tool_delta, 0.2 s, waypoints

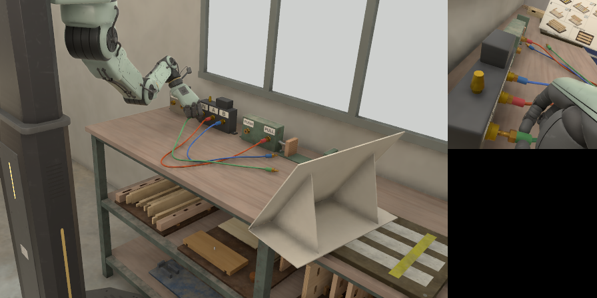R -96 654 1807, 21 96 18, 56 3 -83, 1, tips 21 41 129, 25 68 131, 8 54 75, -14 51 67. Base. Camera 694, 2 40 91, 100 -5 0

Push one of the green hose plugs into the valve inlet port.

R507497502500499503499t503512495i502489494m500500500r500500500 B500500500
